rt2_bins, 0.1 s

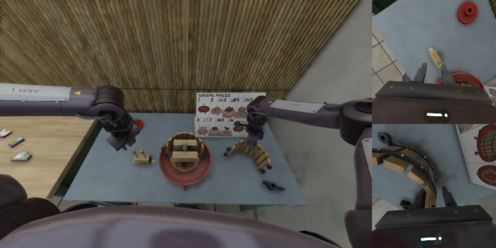R 524 -331 98, -9 -24 -97, 94 -34 0, 41. L 381 293 240, 13 23 -97, 86 -51 -1, 36. Base. Camera 132 8 734, 62 6 -78, 10 -99 0

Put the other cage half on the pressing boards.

0 128 128 128 128 128 128 252 128 128 128 128 128 128 172 128 128 128
